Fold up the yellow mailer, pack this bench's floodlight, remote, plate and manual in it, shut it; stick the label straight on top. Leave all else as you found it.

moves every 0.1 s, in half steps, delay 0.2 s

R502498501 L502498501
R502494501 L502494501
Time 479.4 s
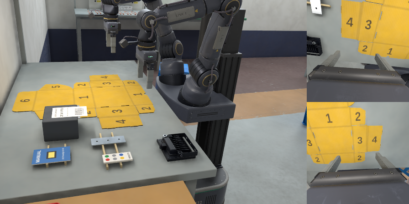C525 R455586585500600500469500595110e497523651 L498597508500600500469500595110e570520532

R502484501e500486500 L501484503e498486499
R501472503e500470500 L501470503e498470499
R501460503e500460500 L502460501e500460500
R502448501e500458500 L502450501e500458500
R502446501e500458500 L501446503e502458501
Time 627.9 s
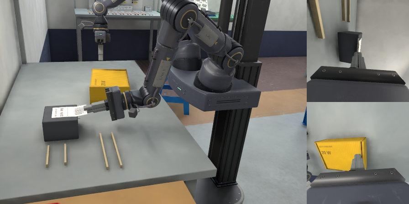C525 R444598578504597475485525596000e503495609 L448611471405518474483402495000e524524474

L526434507507500474500
L525436508505500478500
L517450506505500482500
L510472503504500488500
hold
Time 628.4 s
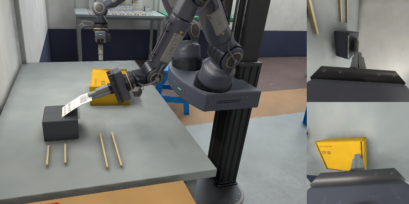C525 R444598578504597475485525596000e503495609 L453596473410537476464407491000e540503482

L502498501
hold
hold
L501494532
L501488564500502500500
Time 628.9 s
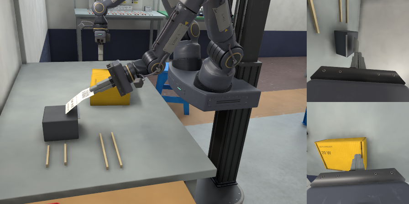C525 R444598578504597475485525596000e503495609 L453594473412541476460409489000e542501483

L502482589499504502500
L502480602499506502500e483484545
L501482608500506500500e481484551
L501482608500506500500e481486551
L503482607
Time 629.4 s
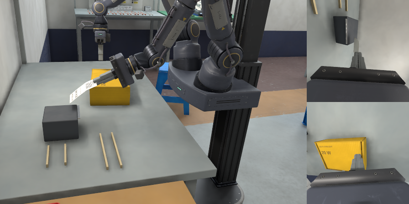C525 R444598578504597475485525596000e503495609 L453590493411540479461408491000e539497493

L508484607499504502500
L514486608499506502500
L519490608
L520492605502504501500
L525494605
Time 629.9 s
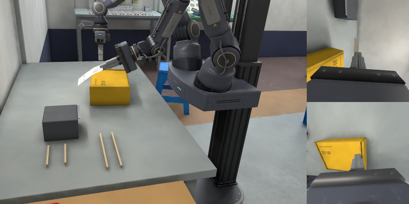C525 R444598578504597475485525596000e503495609 L455587522410540483461408493000e534494508

L526494603500502500500
L526494603499502502500
L525494600499504502500
L525498591
L518516557502502496500
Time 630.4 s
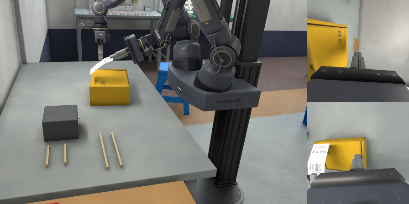C525 R444598578504597475485525596000e503495609 L462585551409539485461408494000e530495525

L511536519502500492500
L509550500501500489500
R503498495 L514556498502500487500
R507500470502500501500 L515554501503500486500
R512502441504500500500 L513550500502500487500
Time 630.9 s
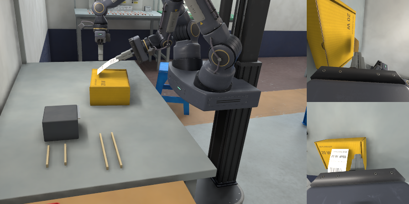C525 R444598578504597475485525596000e503495609 L465594561412545486456411494000e524500532

R516506421506500501500 L512542499504500488500
R517514419506500501500 L509534500503500490500
R514536438506500501500 L504518500
R511554465506500501500
R505546487504500502500
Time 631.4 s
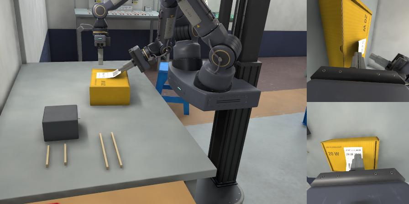C525 R447601561504598480485520597000e503499596 L468606561417554487447416492000e519504534

R502528496
R502512501
hold
hold
L504498502500500500513
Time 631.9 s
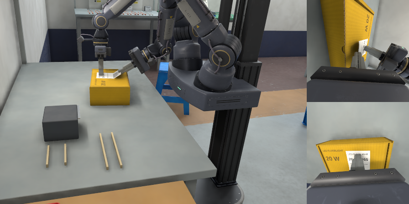C525 R448609558503598482485518597000e501502593 L468606561417554487446416492000e519504534

hold
hold
hold
hold
hold
hold
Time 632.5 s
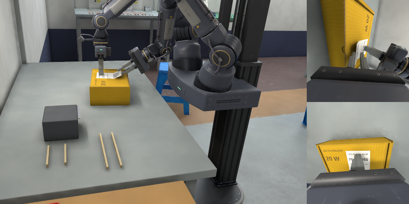C525 R448609558503598482485518597000e501502593 L468606561417554487446416492013e519504534

hold
L513490496
L534476490499500497500
R510496503504500500500 L546468467502500492504
R522480505513500502500 L541472429503500486500
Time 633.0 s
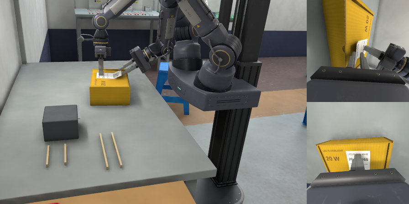C525 R448609558503598482485518597000e501502593 L471604560417555487446416492013e521502533

R540480505519500503500 L531478399503500481508
R551496506525500504500 L528480393502500479500
R544512507521500504500e538500457 L519480393503500477512
R524520506510500503500 L507482394504500479500
R507518504 L498484394504500479503
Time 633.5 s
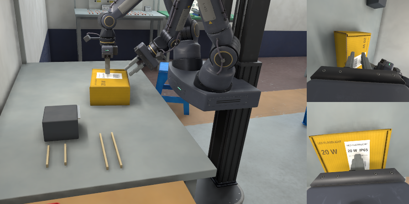C525 R457608559500600498485502599000e511499585 L479597535428569489432427490025e543490508

L490486396502500479500
R508498502 L485486402501500480500
R521480504 L486486418502500483500
R537476508 L492488449501500489500
R549492509 L498492477
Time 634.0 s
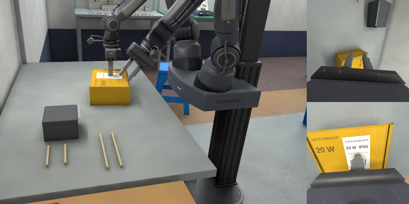C525 R459609560500600500485500599000e513498585 L476594509442581491420441487028e560487500

R543514508 L502498496498502499503
R524522506 L501500503
R510518503 L501500503500500500500
R504508502
R504490502
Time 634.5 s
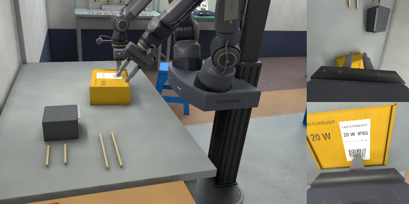C525 R467610561499600499485501599000e517496586 L476593506443582492419443488031e561487499

R504464502
R497444519500500500510
R489438548
R483450577501500498521
R480470591
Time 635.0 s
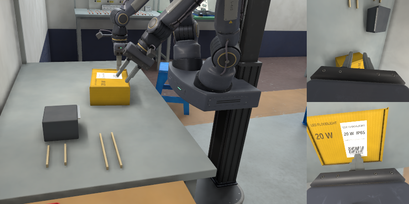C525 R467600565499600499485500599000e521491593 L476593505443582492419443488031e561487499

R479480597500500500518
R480482600e499488554
R483482590500500500507e500492545
R487486574
R490492551
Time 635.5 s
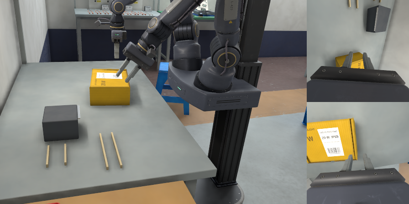C525 R461594590500600499485501599040e520487608 L476593506443582491419443488031e561487499

R495496522
hold
hold
hold
hold
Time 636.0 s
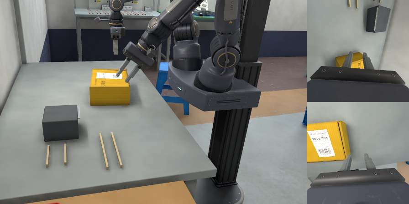C525 R459593597500600499485501599040e520487612 L476593506443582491419443488031e561487499

hold
hold
hold
hold
hold
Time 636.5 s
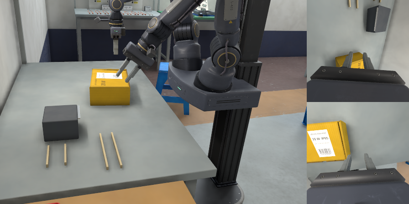C525 R459593597500600500485500599040e520487612 L476593506443582491419443488031e561487499

hold
hold
hold
hold
hold
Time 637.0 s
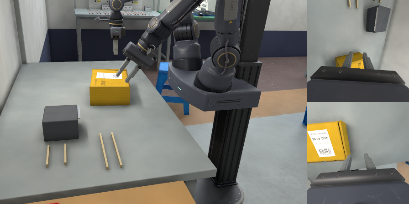C525 R459593597500600500485500599040e520487612 L476593506443582491419443488031e561487499

done
